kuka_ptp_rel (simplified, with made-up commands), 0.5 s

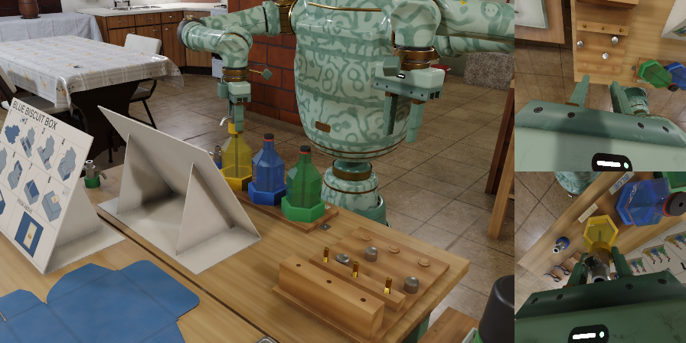R joints 88 31 -87 117 118 -112 -39, 399 -90 191, 1 0 -100, 31 95 0, 40. L joints 141 81 -123 116 140 -118 73, 391 410 307, 1 -1 -100, 0 -100 1, 39. Torso joints 318. Base. Camera 1096 867 590, -57 -71 -42, -78 63 1

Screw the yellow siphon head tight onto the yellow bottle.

R: PTP_REL {A1 0.08, A2 -0.67, A3 -0.08, A4 -0.48, A5 -0.12, A6 0.06, A7 0.17}
R: GRIP(30.0)
